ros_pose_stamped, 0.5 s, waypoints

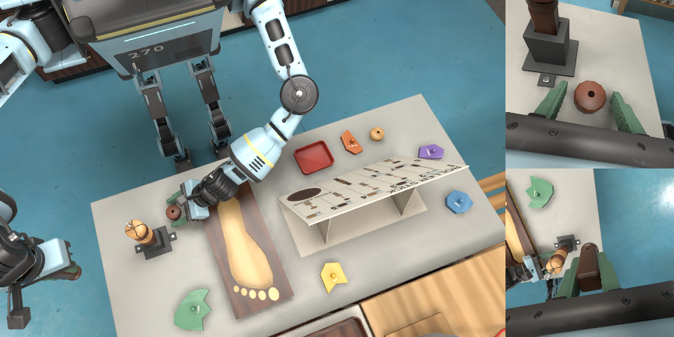R 617 -325 338, -1 0 -100, 8 -100 0, 25. L 474 -133 20, -6 -76 -64, -100 8 0, 66. Base. Camera 804 3 1052, -35 12 -93, 34 94 0
right_pose: {position: {x: 0.6165, y: -0.3251, z: 0.3385}, orientation: {x: 0.999, y: 0.038, z: -0.003, w: 0.001}}
right_gripper: {position: 0.0252}
left_pose: {position: {x: 0.4742, y: -0.1327, z: 0.0203}, orientation: {x: 0.614, y: -0.667, z: 0.287, w: 0.311}}
left_gripper: {position: 0.0655}
base: {forward: 0.0000, left: 0.0000, turn_left: 0.000}

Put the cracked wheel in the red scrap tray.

right_pose: {position: {x: 0.6166, y: -0.3251, z: 0.3387}, orientation: {x: 0.999, y: 0.038, z: -0.003, w: 0.001}}
right_gripper: {position: 0.0152}
left_pose: {position: {x: 0.4770, y: -0.1228, z: 0.0500}, orientation: {x: 0.616, y: -0.665, z: 0.288, w: 0.310}}
left_gripper: {position: 0.0661}
base: {forward: 0.0001, left: 0.0000, turn_left: 0.000}
